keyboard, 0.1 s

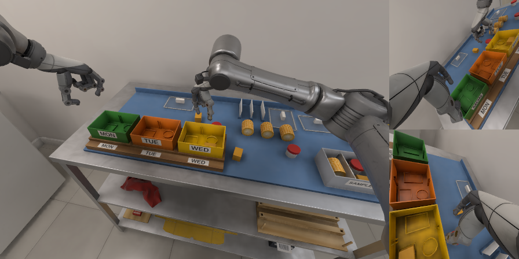R 32 372 497, 11 98 -19, -53 22 82, 34, tips 13 16 134, 16 85 135, 7 47 80, -11 43 71. L -326 277 445, 0 100 0, -58 0 -82, 30, tips 14 -19 122, 17 -83 124, 7 -47 80, -11 -44 71. Base. Head 0 42. Camera 487, 0 67 74, 100 0 0

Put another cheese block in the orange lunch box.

R> a2 f3 w10 e4 x1 L> x1
